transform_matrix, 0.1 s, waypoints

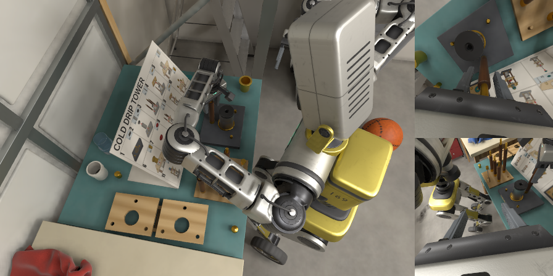R 230 -263 259, -14 78 -61, 99 16 -1, 76. L 428 -55 143, 1 0 -100, 33 94 0, 44. Base. Camera 112 405 971, 28 -36 -89, -85 -53 -5
right matrix: -0.094 0.986 -0.136 0.230 0.603 0.165 0.780 -0.263 0.792 -0.009 -0.611 0.259; gripper: 0.076
left matrix: -0.943 0.334 0.007 0.428 0.334 0.943 -0.001 -0.055 -0.006 0.002 -1.000 0.143; gripper: 0.044
base: 0.000 0.000 0.000

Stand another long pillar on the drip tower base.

right matrix: -0.099 0.986 -0.133 0.230 0.599 0.166 0.784 -0.263 0.795 -0.002 -0.607 0.258
left matrix: -0.940 0.341 0.003 0.428 0.341 0.940 -0.003 -0.055 -0.004 -0.002 -1.000 0.167
base: -0.001 0.000 0.000
